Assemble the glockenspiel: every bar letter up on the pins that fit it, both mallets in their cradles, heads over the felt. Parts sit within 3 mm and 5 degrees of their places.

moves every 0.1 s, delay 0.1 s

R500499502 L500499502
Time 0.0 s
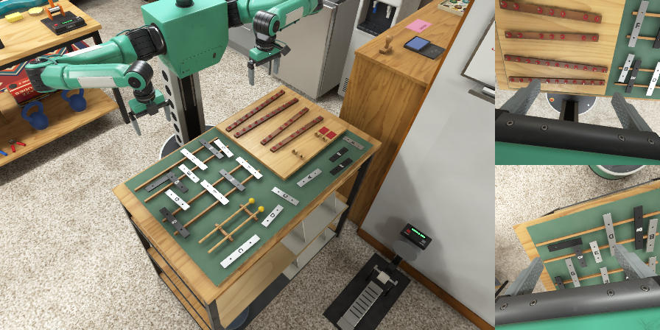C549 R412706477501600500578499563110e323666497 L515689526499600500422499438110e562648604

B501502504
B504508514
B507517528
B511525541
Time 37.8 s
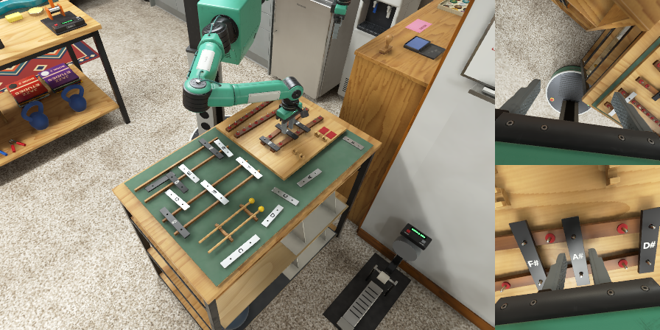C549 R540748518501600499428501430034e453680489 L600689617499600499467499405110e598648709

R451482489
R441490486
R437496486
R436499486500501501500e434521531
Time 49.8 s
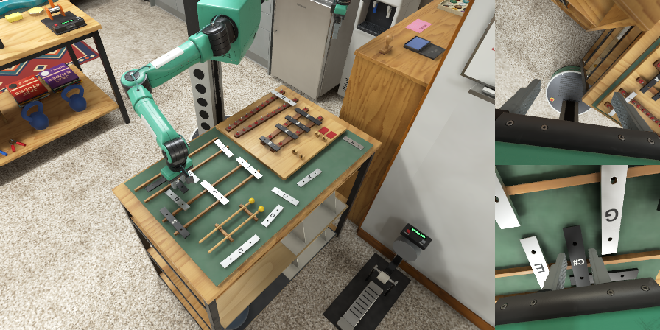C549 R431759451489599511432500427034e389695523 L600689617499600499467499405110e598648709

hold
hold
R500493502
R500484502500500500490
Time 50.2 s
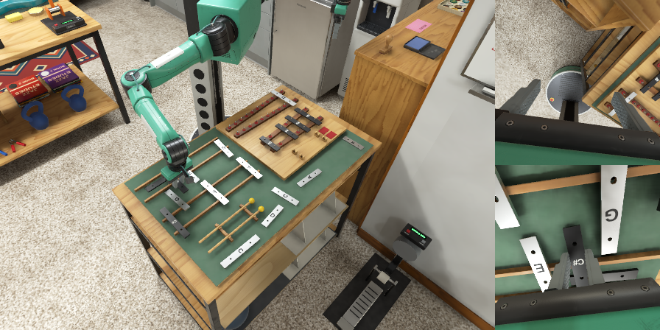C549 R431759451488599511432501427023e389695523 L600689617499600499467499405110e598648709

R503473503500497500500
R509464506500492499500
R518466511500486499500e500484498
R526476516500481499500e501484497
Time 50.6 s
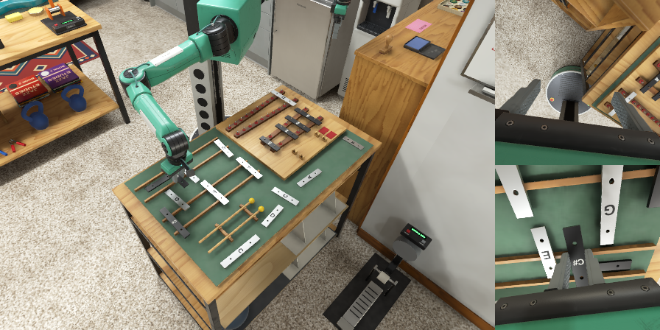C549 R432749452488599511436501423023e388692524 L600689617499600499467499405110e598648709

R531487519500477499500e502492497
R532494519500474499500e503498496
R533498519500473499500e504498495
R534499520500471498500e506501494
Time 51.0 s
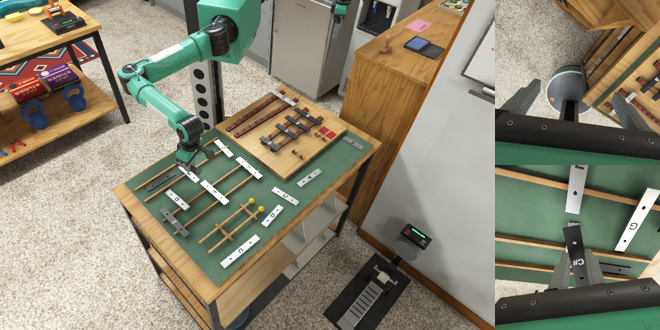C549 R444742459487599506464500407023e388688523 L600689617499600499468499405110e598648709

R534498520500468498500e507500493
R534499520501466498500e506500493
R534500521501465498500
R535499520501463497500
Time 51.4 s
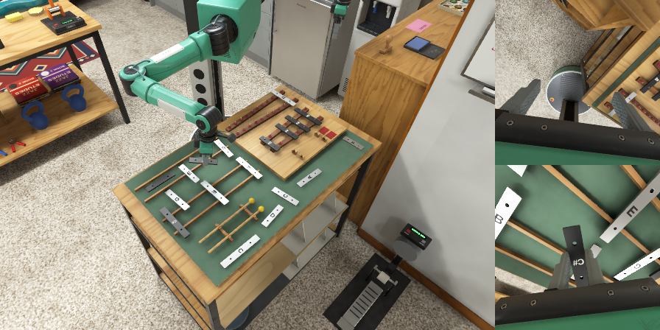C549 R459742467488599499510500400023e390688521 L600689617499600499467499405110e598648709

R534499520501461497500e509499491
R534499521502460498500e511502489
R535499521502459498500e514501487
R535499521502459498500e515498486
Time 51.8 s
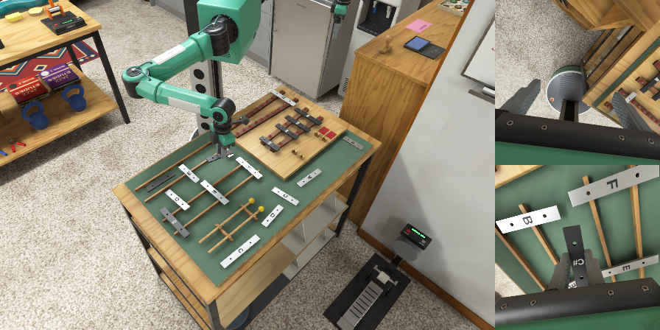C549 R474742475493600495562500421023e394687517 L600689617499600499467499405110e598648709

R535499521502460498500e517497485
R534499522503460499500e521499483
R534498521503462499500e523496482
R534499522502464499500e525497482
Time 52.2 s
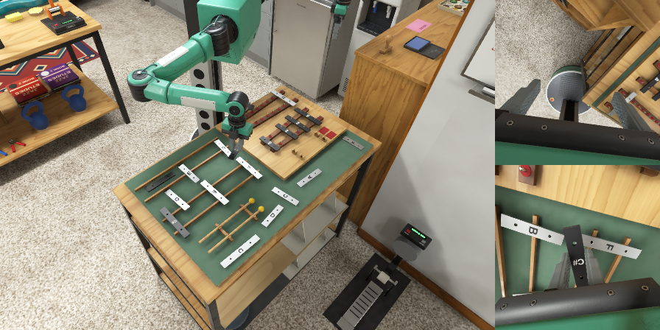C549 R489742484498600495595500470023e401687511 L600689617499600499467499405110e598648709

R534500522502466500500e527498481
R534500522502467500500
R534500522502470500500
R534501522502472500500
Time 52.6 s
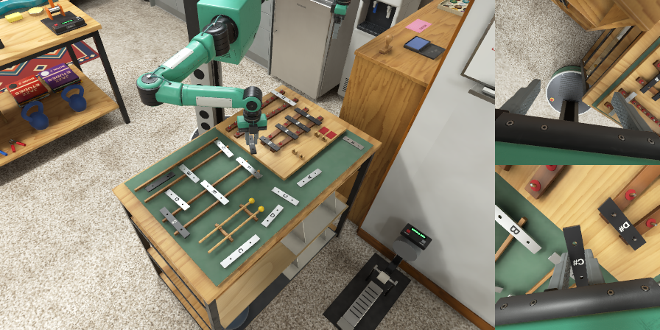C549 R503742492500600497598500521023e411685503 L600689617499600499467499405110e598648709

R533502522502474500500
R533503522501476500500
R531504520501479500500
R527505518501484500500
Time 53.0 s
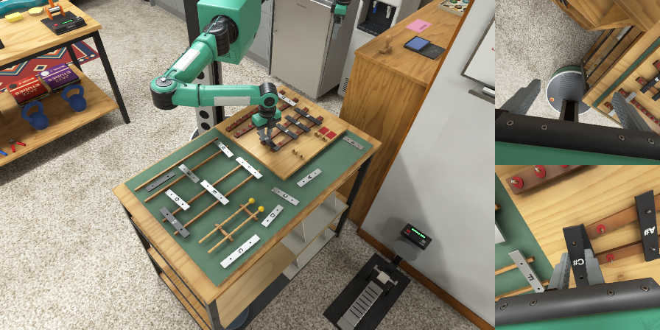C549 R518743501500600500582500557023e426684496 L600689617499600499467499405110e598648709

R519504513500490500500
R508502507
hold
hold
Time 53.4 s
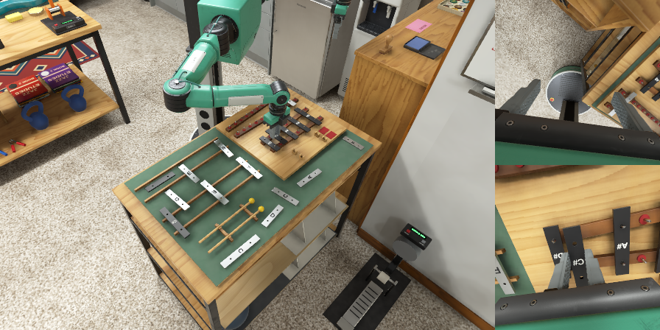C549 R526746506500600500572500570023e435683493 L601689617499600499467499405110e598648709

R499498501
R500499502
R499501503
R498504504501500500500
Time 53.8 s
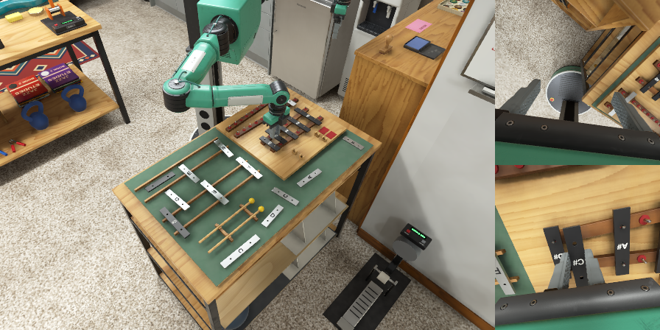C549 R526745506500600500572500569023e435683493 L600689617499600499467499405110e598648709

R498505503
R499507502
R500508502
R499508501
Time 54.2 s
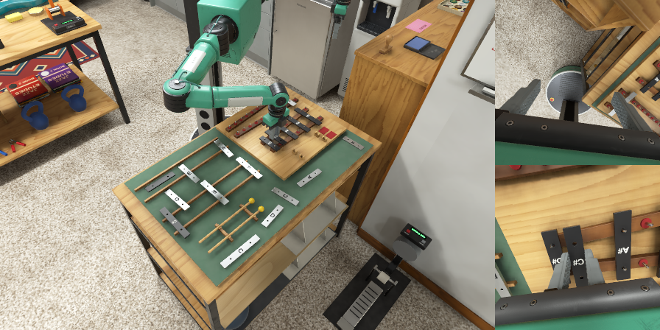C549 R526748507500600501572499569023e435683493 L600689617499600499467499405110e598648709

R499506501
R499503501
hold
hold
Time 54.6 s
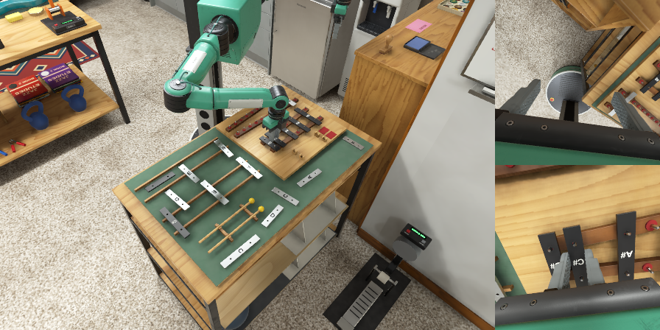C549 R526751507500600501572499569023e435683493 L600689617499600499467499405110e598648709

hold
R499500501499500500510
R499500501499500500503
hold
hold
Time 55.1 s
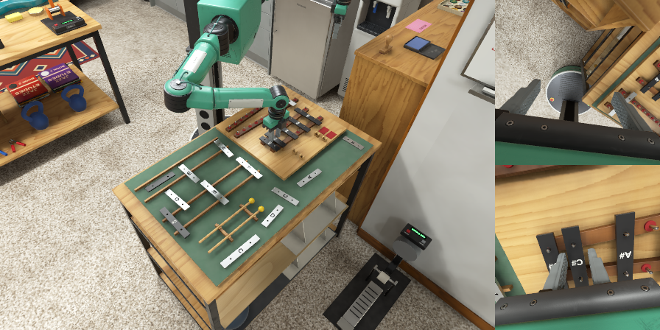C549 R526751507500600501572500569025e436683493 L601689617499600499467499405110e598648709

hold
hold
hold
hold
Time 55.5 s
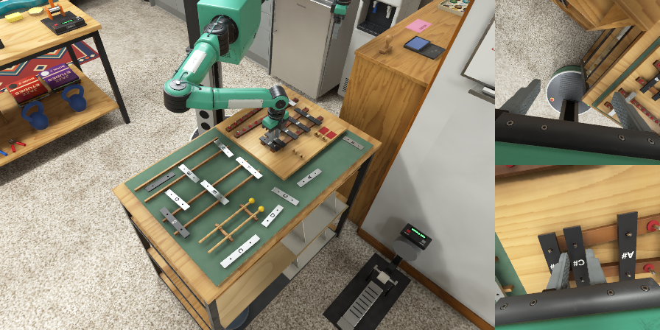C549 R526751507500600501572500569026e435683493 L600689617499600499467499405110e598648709

R500499501
hold
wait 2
R499492502
R500484502
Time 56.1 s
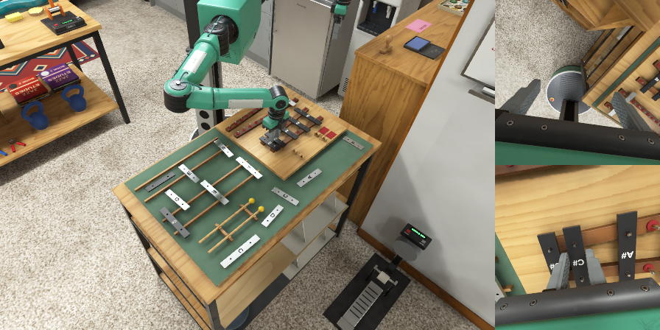C549 R526751507500600501572500569026e435683493 L600689617499600499467499405110e598648709

R505476501
R513474501
R533480502
R551489502e554493489 Le500500498
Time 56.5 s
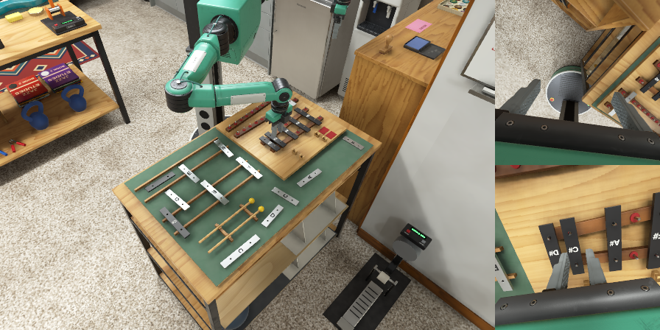C549 R530742507500600500572500569026e437683492 L600689617499600499467499405110e598648709

R561496502500499500500
R563498502500499499508
R562500503
R562499503499499499500
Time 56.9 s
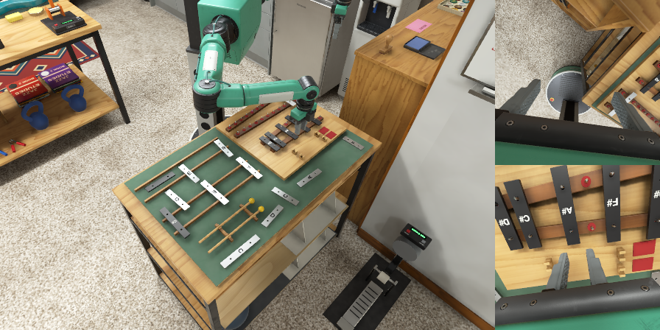C549 R556740507500600501571499570034e462680489 L601689617499600499467499405110e598648709

R562499503e563498508
R562500502e564496513
R563502502500499500500
R561504502
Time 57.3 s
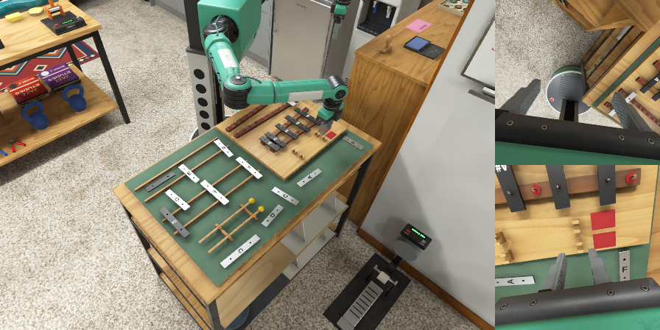C549 R582740507499600501571500571034e488679492 L600689617499600499467499405110e598647709

R559507502499499499500
R554511502
R542513502
R529511502
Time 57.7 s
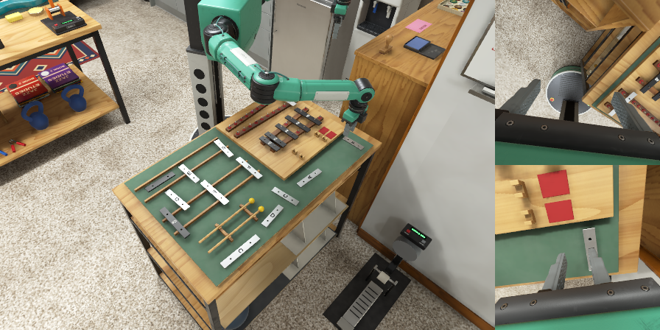C549 R607744508499600501570500572034e512681502 L600689617499600499467499405110e597648709

R513507500
R503502500
hold
hold
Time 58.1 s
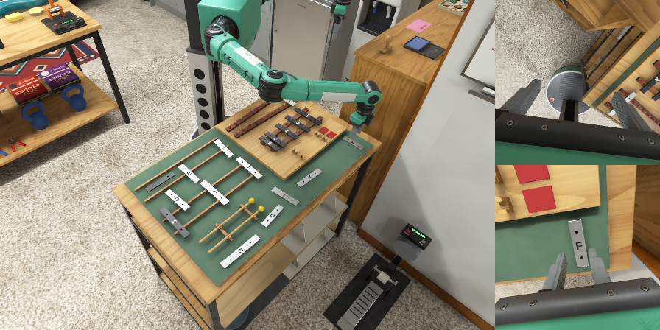C549 R612746508500600500570500572034e520683506 L600689617499600499467499405110e597648709

R500505501
R501512502
R501518502
R501521501
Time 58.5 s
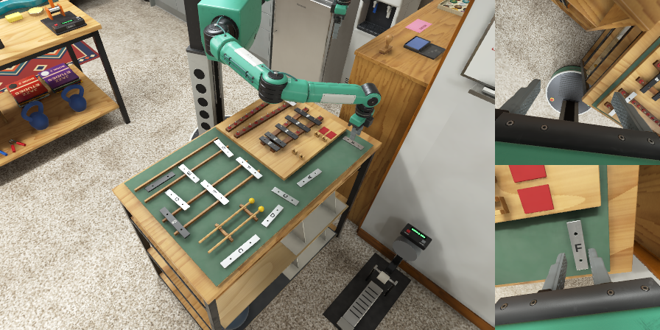C549 R613750508500600500570500572034e520684507 L600689617499600499467499405110e597648709

R500520501
R499516501
R499510501
R499505501
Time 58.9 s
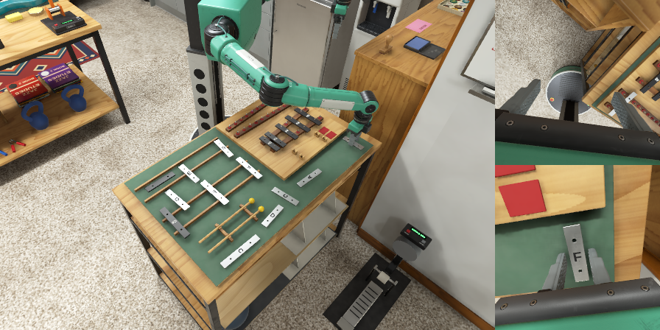C549 R613758508500600500570500572034e521688507 L600689617499600499467499405110e597648709

hold
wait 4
R499498502
hold
hold
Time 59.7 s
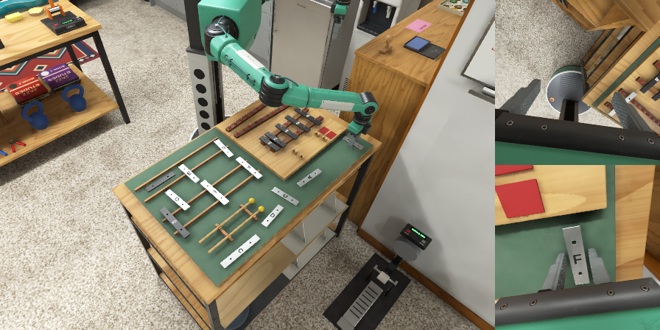C549 R613759508500600500570500572034e521689508 L600689617499600499467499405110e597648709

hold
R499499501500500499481
hold
hold
hold
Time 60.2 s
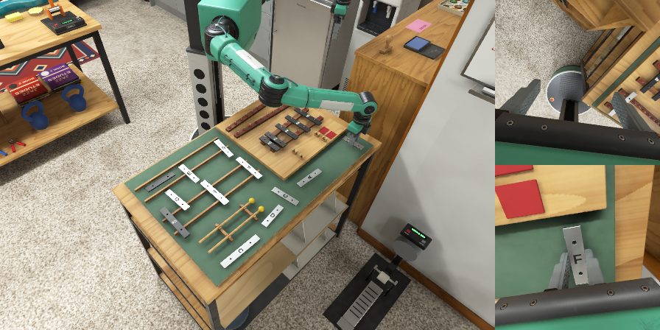C549 R613759508501600500570499572023e521689507 L600689617499600499467499405110e597648709

R499494501
R499484501
R496472501500503500500
R489462502500507500500e493480494
